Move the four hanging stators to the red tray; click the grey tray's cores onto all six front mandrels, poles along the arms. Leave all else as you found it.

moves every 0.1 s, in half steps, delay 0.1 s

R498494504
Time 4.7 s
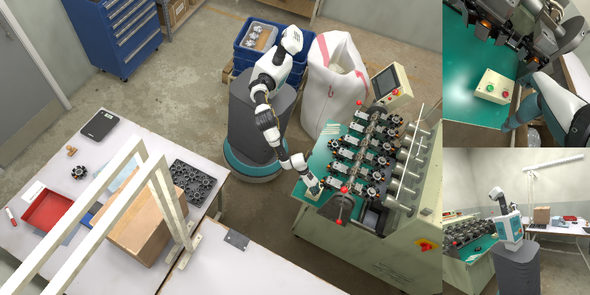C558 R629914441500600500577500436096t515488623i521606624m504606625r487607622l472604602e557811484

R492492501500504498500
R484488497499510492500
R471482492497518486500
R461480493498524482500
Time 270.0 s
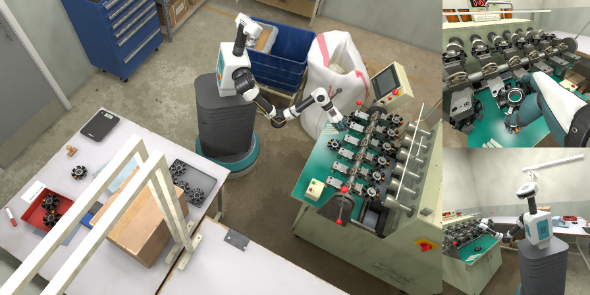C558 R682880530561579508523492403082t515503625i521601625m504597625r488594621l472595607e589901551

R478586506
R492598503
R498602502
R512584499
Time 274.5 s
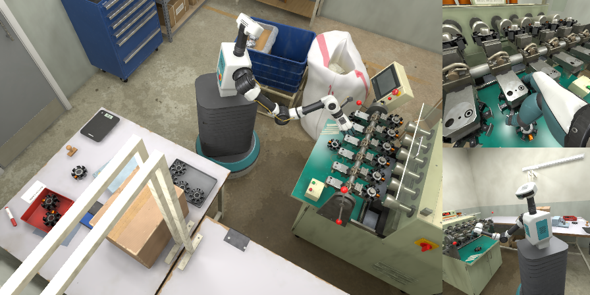C558 R702891527558580513524498403082t511502624i521599626m502599626r487594621l472595607e597893555

R496490500t507559484i499470502m502478498r501492501
R496498500498498496500t507559484r501491501
R496506500496498494500
R496514500496500494500
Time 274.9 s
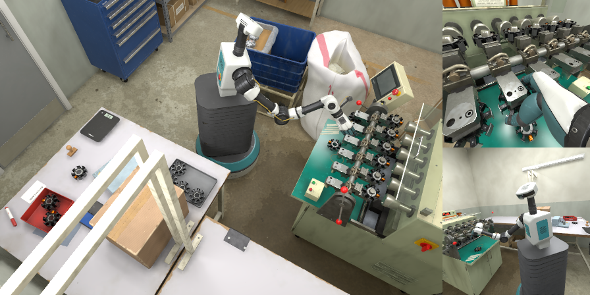C558 R702891527560579512525496403080t513503625i521598626m503598626r487593622l472595607e596894555

R498516500498500496500t505559483
R498516500t503556485i500473502m502479498r501493500
Rt500548490i500478502m502482498r500494500
R500516500498500502500t498540494i500483502m502485499r500495500
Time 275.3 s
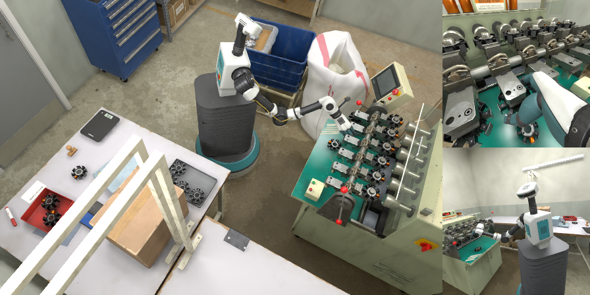C558 R702892526562577511525494403081t515502624i521598626m503598625r488593622l472595607e595895554

Rt496531497i499488502m501487499r500497500
Rt495522499i500494502m501490500r500499500
Rt494516500i500497501m501492500
R498514502t495531497i500489502m502488500r501498500
Rt498552490i500477503m502483499r501496500
Rt499547492i500479502m501485499
R498510502t499516500i500494501m500495500r500499500
R500506502t500498500i500502500m500501500r499501500l500501500
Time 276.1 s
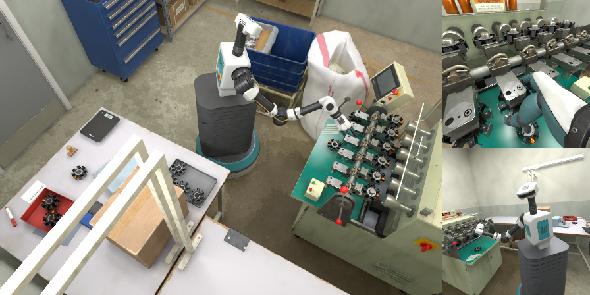C558 R702892526563577511524494403081t514502624i522598626m503598625r488593621l472595607e595896554

R500504502t500496500i500503499m500503500r499503500l500503499
Rt500495500m500505500r500506500l500505498
Rt501488498i500504499m500508500r500509500l500508496
Ri500504499m501505500r500508500l500507496
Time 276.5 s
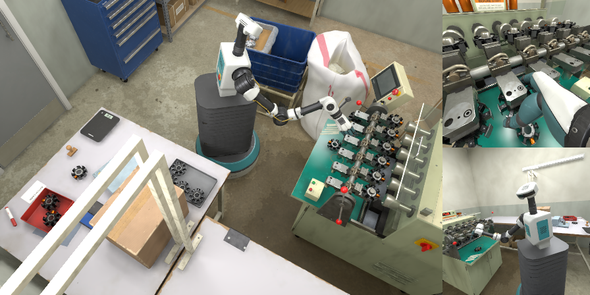C558 R702892526562578511525494403094t514494624i522602625m503603625r488599621l472599605e595895555

Rt501494499r500507500
Ri500502499
Ri499500500
Rt500501501
hold
R496498500500502500500
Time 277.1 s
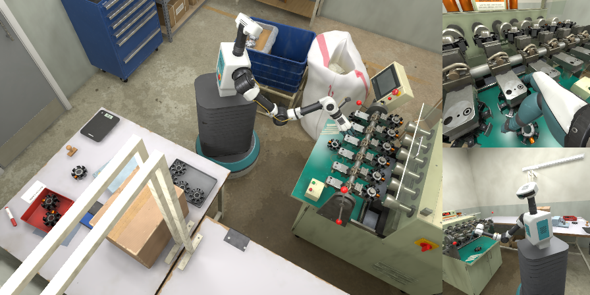C558 R702893526562578511525494403096t515488623i521604625m504605625r488606621l472601604e595896555

R488508501500508500500
R480520502500516500500
R470528503500520500500
R460530505500520500500
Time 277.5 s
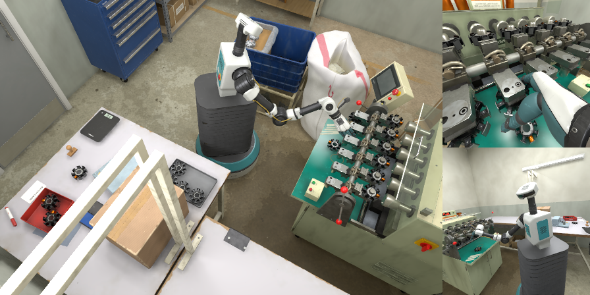C558 R700896526562578507518494402096t515489623i521606624m504605625r488606621l472601604e593898556

R447522512
R433508520
R426500522500498500500
R428498522500494500500
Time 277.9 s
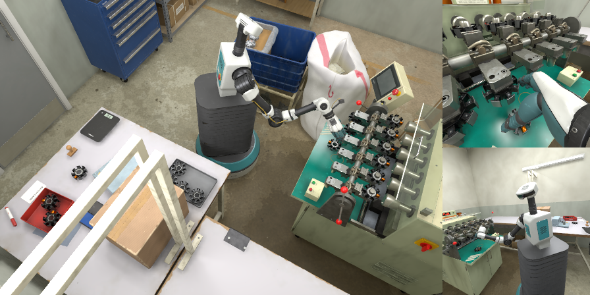C558 R689900528563578502511494401096t515489623i521605624m504605625r488606621l472601604e584906556

R441498519
R457498514500496500500
R477496508
hold
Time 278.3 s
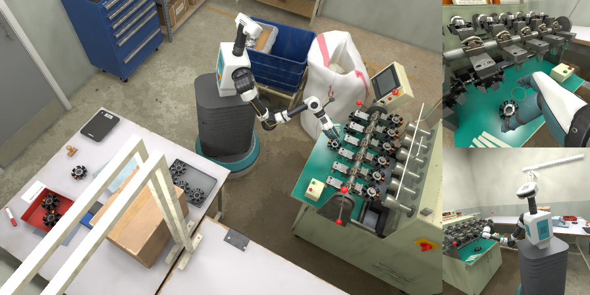C558 R678900532563578504514494401096t515489623i521605625m504605625r488606621l472601604e577910554

hold
hold
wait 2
Rm500493500r500498500
Ri497501500m500474495r500480500l500496502
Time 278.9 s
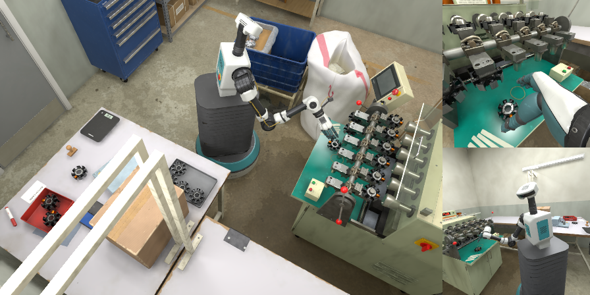C558 R678900532563578504514494401096t515489623i521605625m504604625r488606621l472601604e577910554

Rt500499500i495501499m501449476r501449487l503465504
Rm502448455r502438457l506441484
Rm501468460r502458448l506447458
Rr501485463l502474454
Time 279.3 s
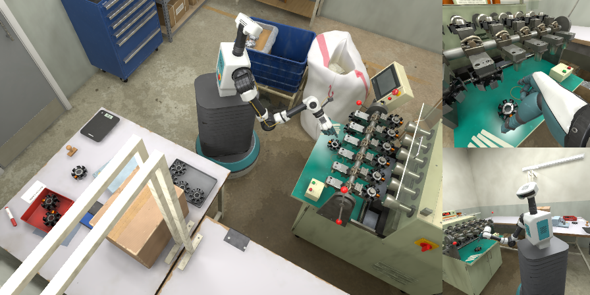C558 R678900532563578504514494401071t515488623i516603625m506545585r489541583l478542589e577910554

Ri499503499m501498493
Rm500499494l500502491
Rr501500498l500501497
Rm500500497
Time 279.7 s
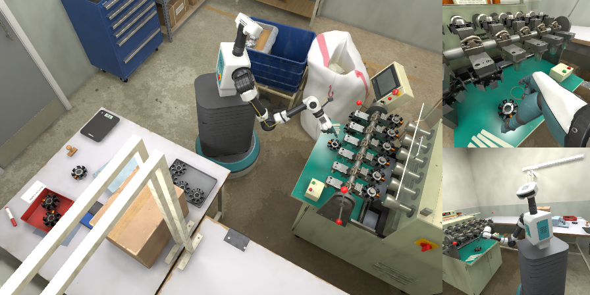C558 R678900532563578504514494401072t515488623i515605624m506543575r490539569l478539561e577910554

R498496504t500510502i500494502r500501497
R499490516500498504500t500516502i500489502
R503480532499496510500t500515501i500488501
R507468556498492518500t500510500i500489500
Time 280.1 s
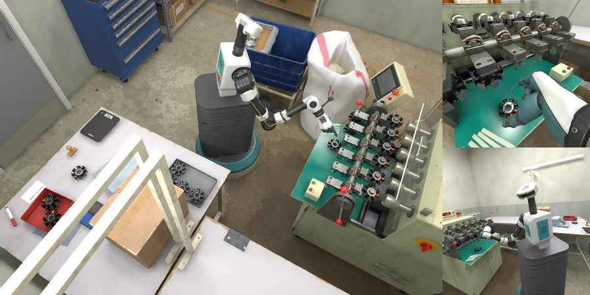C558 R678899534560580505515494401052t515502625i515594626m506543574r490540567l478539560e580909557

R508462574498488524500t500508499i500490499
R509456586498488528500t500511500i500489500
R509454588498488528500t500512500i500488500
R509454588498488528500t500505500i500494500r500500499l501500499
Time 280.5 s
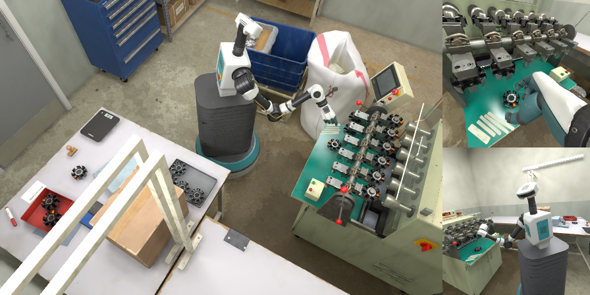C558 R680892550544589508524497403034t515514625i515581625m506543574r490540567l478539560e591902574

R509458580498488526500t502521496i502478496m500500498r500500497l501500498
R507466564500490520500t500502500i500496500m500501500r500500499l501500500
R504476544499494514500t500503500i500495500m500500501
R500488522t499493501i499508501m500500501r500500501l500500501
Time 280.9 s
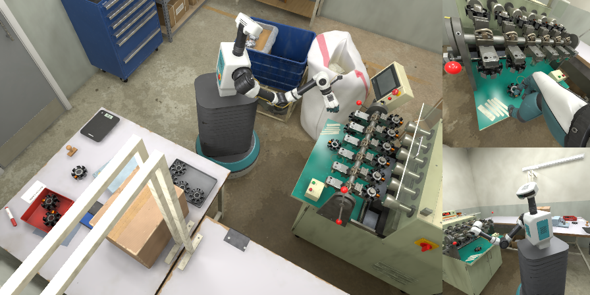C558 R681886563530595509530500405020t515522624i516571625m506544574r490540565l479539559e598893585

R499492510500498502500
R498496502
hold
hold
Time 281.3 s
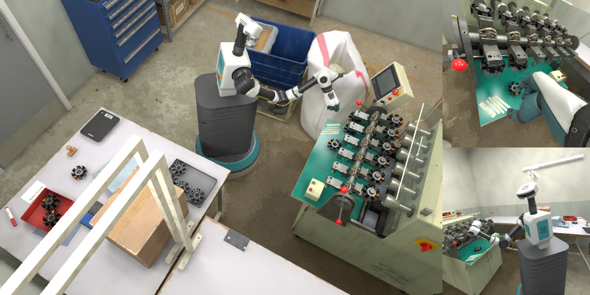C558 R681885564529595510531500405025t515519624i515575625m506544574r490540566l479539560e599892586

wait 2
B498501495
B496501486
B492503474
B489504464
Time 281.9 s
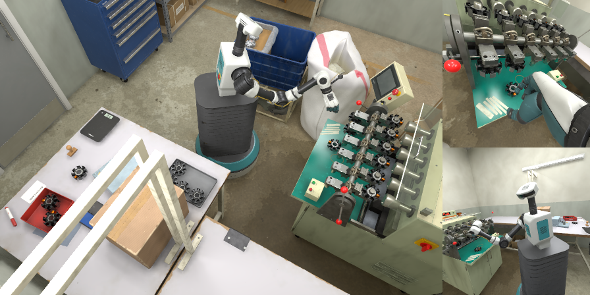C558 R678885558529595509528500404025t515519624i515575625m506544574r490540566l479539560e596892583

B486505454
B484506446
B481507437
B479508431
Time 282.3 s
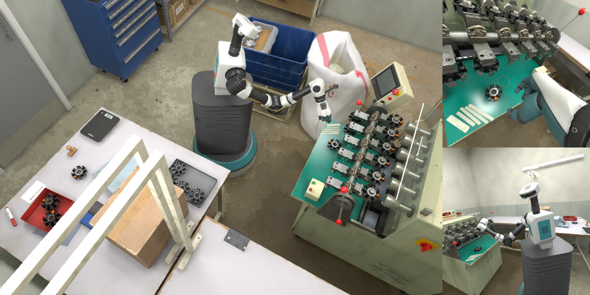C558 R660885536530595504513500401025t515519624i515575625m506544574r490540566l479539560e584892573

B477509425
B477510421
B476510418
B475510416
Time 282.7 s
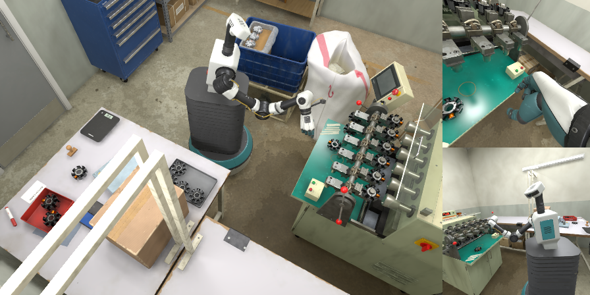C558 R629885508531595497491500400025t515519624i515575625m506544574r490540566l479539560e563892562

B475510415
B476510417
B476510420
B477509424
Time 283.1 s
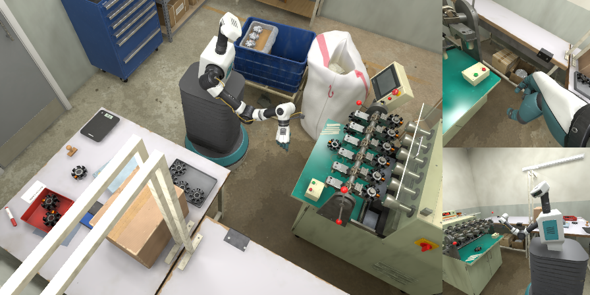C558 R590885487529595490467500405025t515519624i515575625m506544574r490540566l479539560e538892555

B479508429
B481507437
B483507443
B485506451
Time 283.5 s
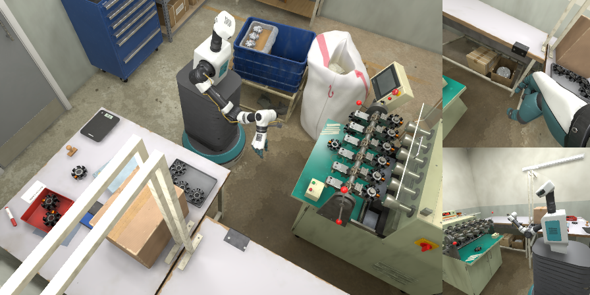C558 R556885478527595485450500413025t515519624i515575625m506544574r490540566l479539560e518892553

B489504461
B492503472
B495502483
hold
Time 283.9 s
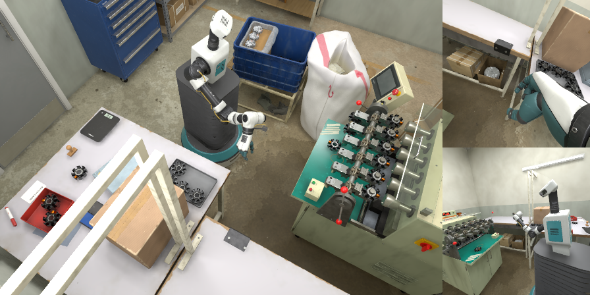C558 R540885475525595483443500418025t515519624i515575625m506544574r490540566l479539560e509892554

hold
hold
hold
hold
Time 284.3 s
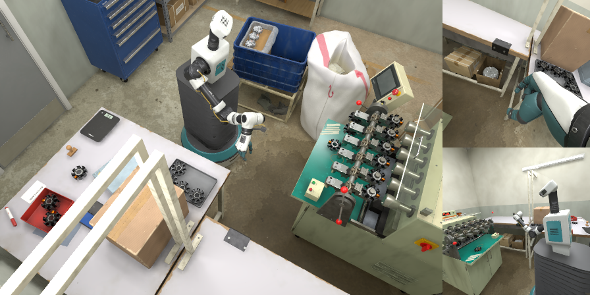C558 R540885475525595482443500418025t515519624i515575625m506544574r490540566l479539560e509892554

R486498495500502500500
R470500482500504500500
R447506466500508500500
R430508456500510500500
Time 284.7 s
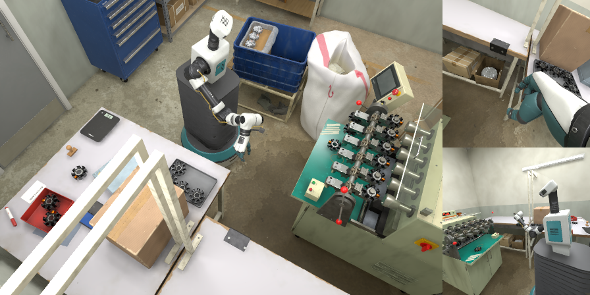C558 R535886472525595482440500420025t515519624i515575625m506544574r490540566l479539560e505893551

R419510449500512500500
R419506447498512500500
R417508449498512500500
R419508449500512500500
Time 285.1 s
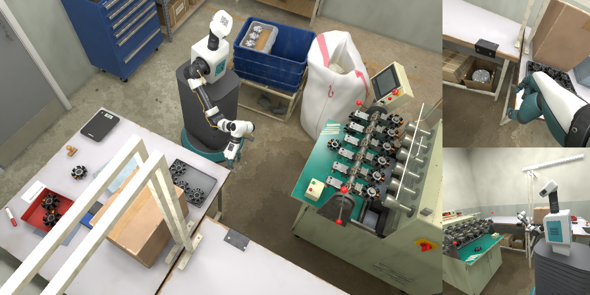C558 R518889460523595480434500425025t515519624i515575625m506544574r490540566l479539560e491894542

R417508447500512500500
R417508447498512500500
R415510447498512500500
R417510449500512500500
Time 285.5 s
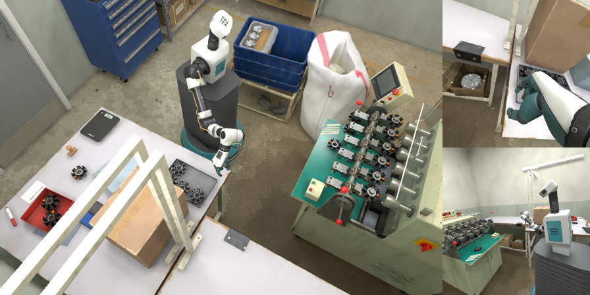C558 R502892449522595478428500430025t515519624i515575625m506544574r490540566l479539560e477893535

R417508447500514500500
R417508447500514500500
R419508447498512500500
R419508449498512500500
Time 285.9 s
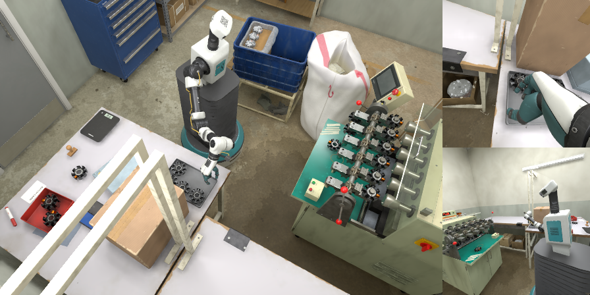C558 R485894438520595476422501437025t515519624i515575625m506544574r490540566l479539560e466888529

R424512452498510502500
R434516459500510502500
R460524475500506500500
R483526491
